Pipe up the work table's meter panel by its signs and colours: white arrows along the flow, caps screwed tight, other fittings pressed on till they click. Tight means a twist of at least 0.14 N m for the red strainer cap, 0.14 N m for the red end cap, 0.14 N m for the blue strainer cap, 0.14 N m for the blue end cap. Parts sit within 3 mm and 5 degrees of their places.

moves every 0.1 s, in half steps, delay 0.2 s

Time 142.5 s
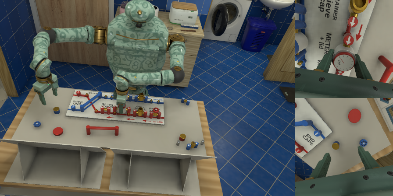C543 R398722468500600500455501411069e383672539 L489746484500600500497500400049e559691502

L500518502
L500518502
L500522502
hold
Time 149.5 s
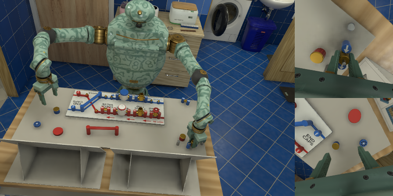C543 R398722468500600500455501411069e383672539 L584750436500600499534499406022e599695509

L441474600502514502500
L437484606504514502500
L435486608504516502500
L435486608502516500500
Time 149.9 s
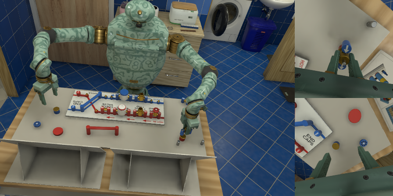C543 R398722468500600501455501411069e383672539 L573743455500600498526498403022e613693518

L435486608502516500500
L435486606502514502500
L433488606502514502500
L433486606502516500500
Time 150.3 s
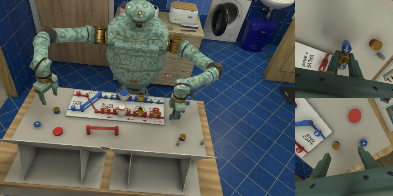C543 R398722469500600500455501411069e383672539 L560740478500600499514499401022e618690522

L433486606502516500500
L437496602502514502500
L441508596502514502500
L456520571502510500500
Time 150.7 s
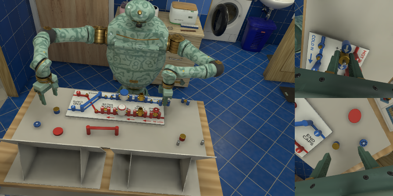C543 R398722468500600500455501411069e383672539 L546738500500600499503499400022e615687520

L475528539502506500500
L491522516
L498508506
hold
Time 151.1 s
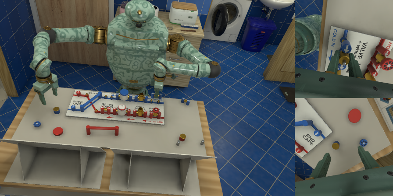C543 R398722468500600500455501411069e383672539 L538742513500600500497500400022e611689516

hold
L498506500
L498512500500498500500
L500514502
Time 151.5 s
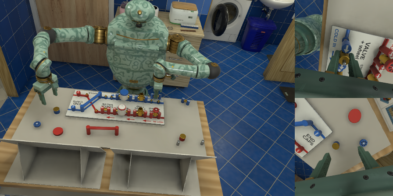C543 R398722468500600500455501411069e383672539 L538743513500600500497500400022e611689516

L500514502
L500516502
L500518500
L500518502
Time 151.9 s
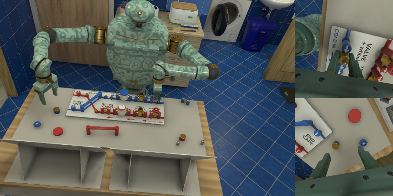C543 R398722469500600500455501411069e383672539 L538747513500600500498500400022e611692516

L500520502
L500518502
L500520502
L500520502
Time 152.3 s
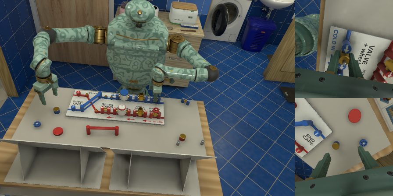C543 R398722469500600500455500411069e383672539 L538750513500600500497500400022e611694516

hold
L500522502
hold
L500520502
L500510502
L500502502
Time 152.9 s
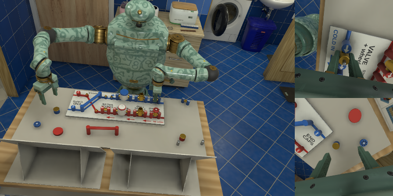C543 R398722469500600500455500411069e383672539 L538750513500600500497500400022e611694516

L500498502
L500496502
hold
hold
L500498502500500500513
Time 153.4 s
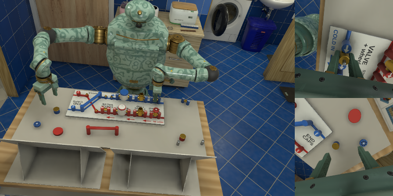C543 R398722468500600500455501411069e383672539 L538750513500600500497500400022e611694516

hold
hold
L500494500
L500480500
L502462498
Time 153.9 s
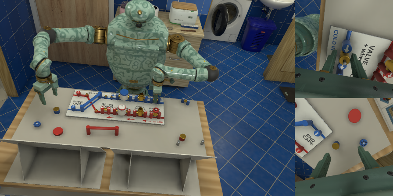C543 R398722469500600500455501411069e383672539 L538750514500600500497500400035e611694516

L510440490500498500500
L521428475500494500500
L546450450500486500500
L568482426500480500500
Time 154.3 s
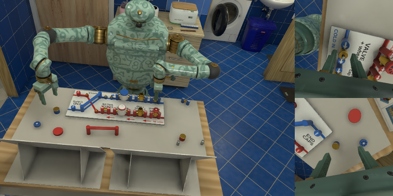C543 R398722469500600500455501411069e383672539 L540740512500600500499500400035e613685518

L579502413500478500500
L579510411500476500500
L579512413500476498500
L579512413500476498500
